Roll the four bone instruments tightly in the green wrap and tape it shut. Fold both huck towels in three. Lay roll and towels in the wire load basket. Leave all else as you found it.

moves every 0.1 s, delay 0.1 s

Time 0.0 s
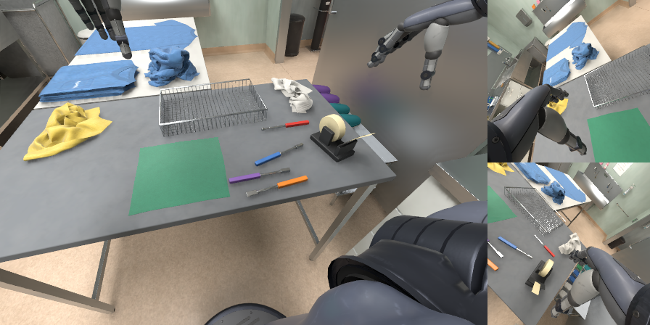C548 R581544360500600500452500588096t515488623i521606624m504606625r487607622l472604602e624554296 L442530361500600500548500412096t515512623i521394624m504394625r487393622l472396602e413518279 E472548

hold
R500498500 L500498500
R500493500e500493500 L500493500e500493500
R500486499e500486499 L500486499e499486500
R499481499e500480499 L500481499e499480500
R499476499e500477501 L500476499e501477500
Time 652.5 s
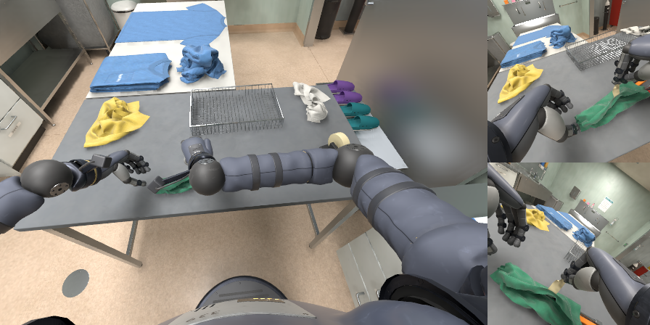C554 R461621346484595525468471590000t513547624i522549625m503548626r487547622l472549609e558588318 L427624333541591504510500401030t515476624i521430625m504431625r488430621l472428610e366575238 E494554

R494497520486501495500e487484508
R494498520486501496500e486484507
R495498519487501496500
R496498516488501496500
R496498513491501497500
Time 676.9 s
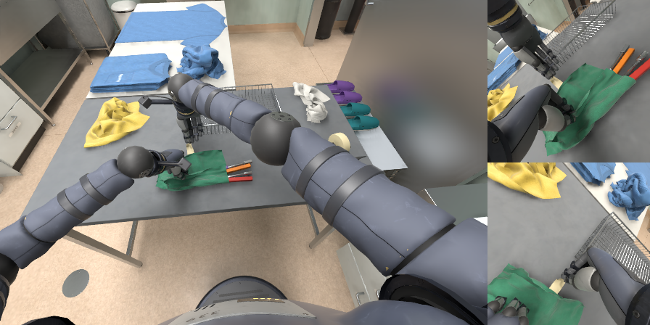C554 R452632374505593464472536589000t513548624i522549625m503547626r487547622l472549609e515566315 L451638342508600495490496401000t515459625i522448626m503453625r488453621l473451609e385597264 E494554

L503491487508497499500
L504494486509497499500
L504495486510497500500
L504495486510496500500
L503496487509497499500
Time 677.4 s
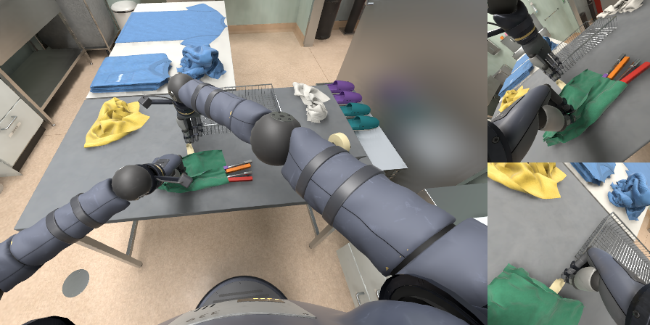C554 R452632374505593464472536589000t513548624i522549625m503547626r487547622l472549609e515566315 L453634335508599513496514401000t515458625i522448626m503453625r488453621l473451609e383599256 E494554

L503497489508497499500
L503497492506498500500
L502498494504499500500
L501499496503499500500
hold
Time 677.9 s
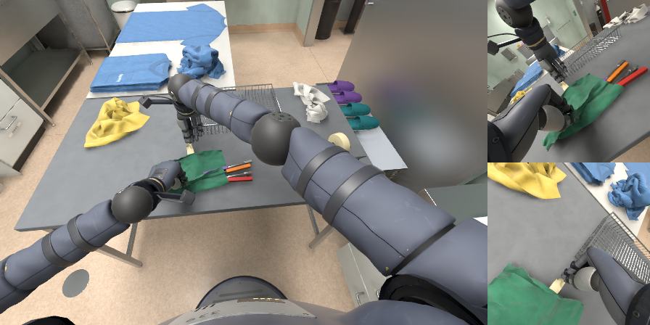C554 R452632374505593464472536589000t513548624i522549625m503547626r487547622l472549609e515566315 L454633332509597524500524403000t515458625i522448626m503453625r488453621l473451609e383601250 E494554

L500500500500500500500
hold
hold
hold
hold
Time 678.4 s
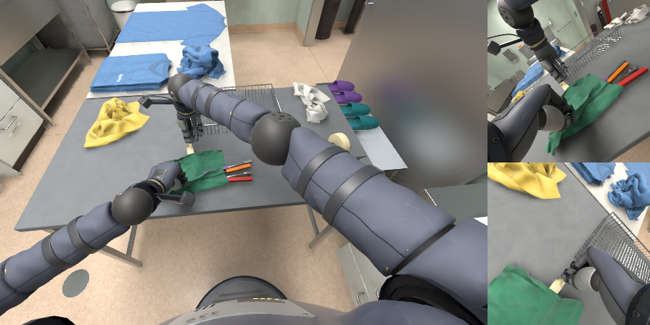C554 R452632374505593464472536589000t513548624i522549625m503547626r487547622l472549609e515566315 L454633332509597524500524403000t515458625i522448626m503453625r488453621l473451609e383601250 E494554

hold
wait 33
L501501497501499500500
L503502493
L504502489502499500500e499502493
L504502486503498500500e499502491
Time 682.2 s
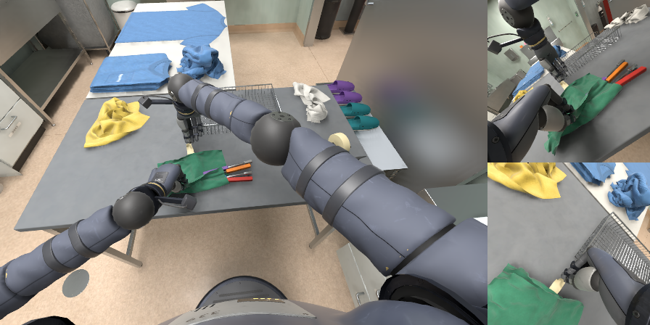C554 R452631374505593464472536589000t513548624i522549625m503547626r487547622l472549609e515566315 L454633329508596526501526403000t515458625i522448626m503453625r488453621l473451609e383602248 E494554

L503503485503498500500
L504503486503498500500
L504504486503498500500
L504505486
L503506487502499500500
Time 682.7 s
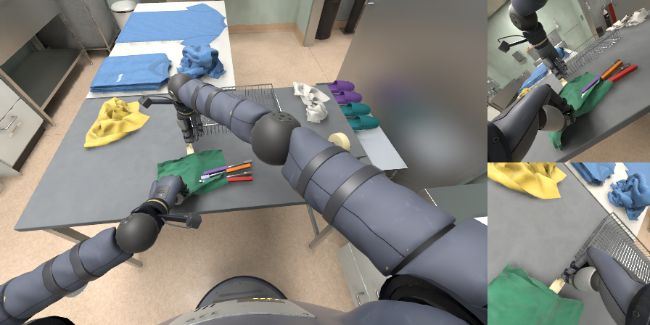C554 R452631374505593464472536589000t513548624i522549625m503547626r487547622l472549609e515566315 L456635322508595531504531405000t515458625i522448626m503453625r488453621l473451609e384604241 E494554

L503507488502498500500
L503507488
L503506490501499501500
L502505492
L502504494501499500500
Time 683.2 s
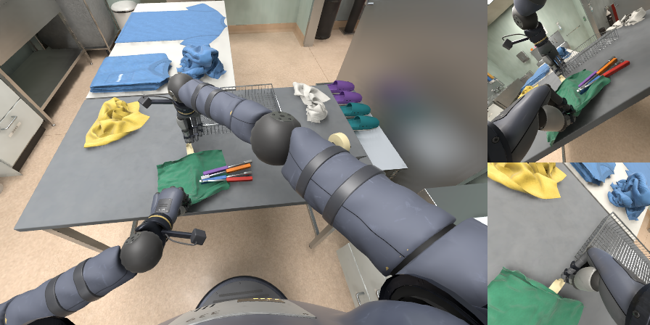C554 R452631374505593464472536589000t513548624i522549625m503547626r487547622l472549609e515566315 L458638316506594533506533406000t515458625i522448626m503454625r488453621l473451609e385606237 E494554

hold
L501501499
hold
hold
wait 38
R500501501501500501500 L500500502499500500500
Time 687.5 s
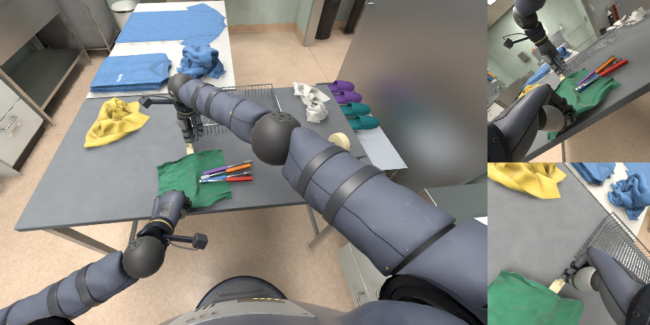C554 R452631374505593464472535589000t513548624i522549625m503547626r487547622l472549609e515566315 L458639315506594534507534406000t515458625i522448626m503454625r488453621l473451609e386606235 E494554

R500502502502500501500 L500500503498500500500
R500504504504500501500 L499501505497500500500
R499504504505500502500 L499501505497500500500
R500505504505500502500 L499501505496500499500
R500505504505500502500 L500501505496500499500
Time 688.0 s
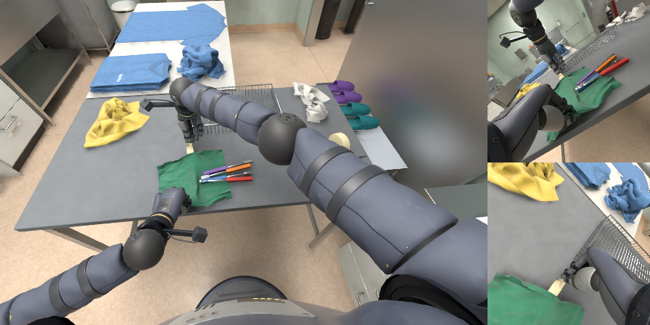C554 R451633376502596471471528591000t513548624i522549625m503547626r487547622l472549609e519568317 L458640317507596529507528404000t515458625i522448626m503454625r488453621l473451609e386606238 E494554

R500505505505500502500 L500501505496500500500
R499505505505499502500 L500501504496500500500
R499506504504500502500 L499501504496500500500
R500507504504500502500 L499501504497501500500
R499506504505500502500 L500501504497500500500
